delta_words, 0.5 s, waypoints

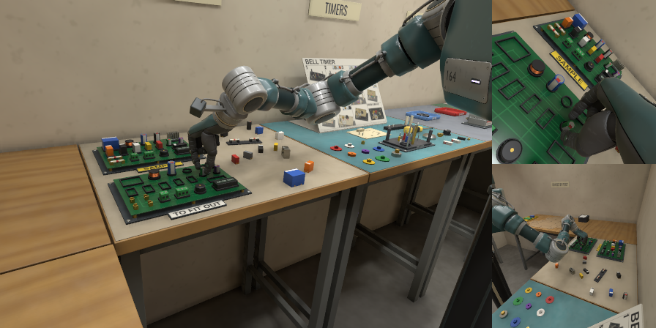R -89 288 679, -2 100 2, -73 -3 68, 10, tips 15 29 125, 15 62 126, 6 45 64, -10 42 56, -22 42 51. Base. Camera 1178, 2 38 93, 100 -5 0

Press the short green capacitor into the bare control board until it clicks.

R up 12 near 1 tipnear 1 tipright 1 open 1t500499500i500503499m500498508r500499509l501498506 B500500500
